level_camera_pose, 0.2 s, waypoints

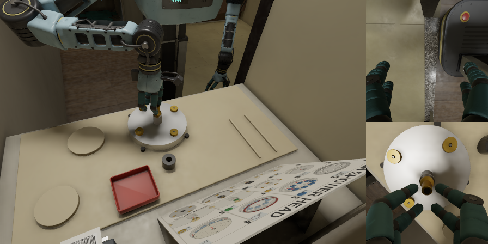R -63 449 485, 0 100 0, -15 0 -99, 25, tips 19 -21 131, 19 20 131, -19 14 130, -19 -14 130. L 274 780 1021, 0 100 0, -91 0 -41, 112, tips 19 66 131, 19 -66 131, -19 -66 131, -19 66 131. Base. Camera 1358, 6 73 68, 100 -8 0
R484612371500600500485500401025t500500500i500500500m500500500r500500500 L569695505500600500409500459112t500500500i500500500m500500500r500500500 B500500500

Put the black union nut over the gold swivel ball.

R484612371500600500485500401028t500498500i500502500m500508501r500493501
